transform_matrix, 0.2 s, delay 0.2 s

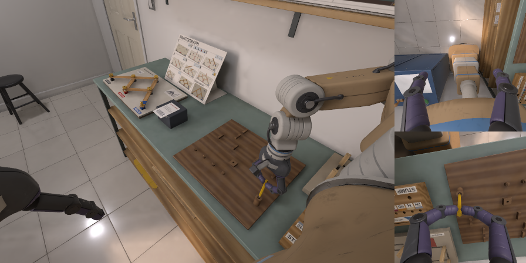R 200 -425 125, 0 0 -100, 98 -19 0, 3, tips 0 -11 129, 0 8 130. L 283 48 350, -1 0 -100, 0 -100 0, 126, tips 0 75 146, 0 -74 147. Base. Head -40 42. Camera 80 -57 642, 57 -48 -67, -64 -77 0
right matrix: 0.187 0.982 0.005 0.200 0.982 -0.187 0.004 -0.425 0.005 0.004 -1.000 0.125; gripper: 0.003; thumb: 0.000 -0.011 0.129; index: 0.000 0.008 0.130
left matrix: 1.000 0.002 -0.009 0.283 0.002 -1.000 0.004 0.048 -0.009 -0.004 -1.000 0.350; gripper: 0.126; thumb: 0.000 0.075 0.146; index: 0.000 -0.074 0.147
base: 0.000 0.000 0.000
head: -0.700 0.735

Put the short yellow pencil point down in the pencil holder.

right matrix: 0.093 0.996 0.004 0.274 0.996 -0.093 -0.005 -0.414 -0.004 0.005 -1.000 0.155; gripper: 0.000; thumb: 0.000 -0.009 0.128; index: 0.000 0.003 0.127
left matrix: 1.000 0.002 -0.009 0.284 0.002 -1.000 0.004 0.048 -0.009 -0.004 -1.000 0.350
head: -0.698 0.735
